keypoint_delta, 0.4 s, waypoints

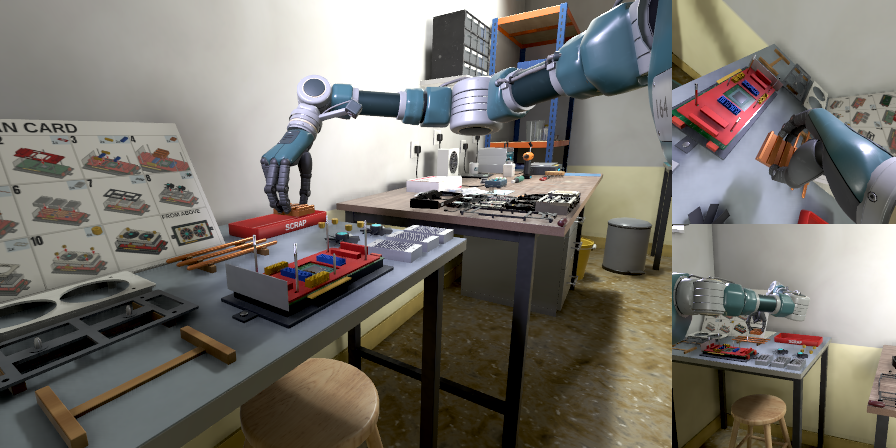R -83 108 678, 0 100 0, -53 0 -85, 43, tips 15 18 124, 23 75 125, 7 75 125, -9 41 58, -21 41 52. Base. Camera 213, -1 22 98, 100 3 0

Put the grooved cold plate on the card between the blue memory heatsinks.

R526477411496501484508501511t502519496i499490498m500492498r499501499l500500500 B500500500
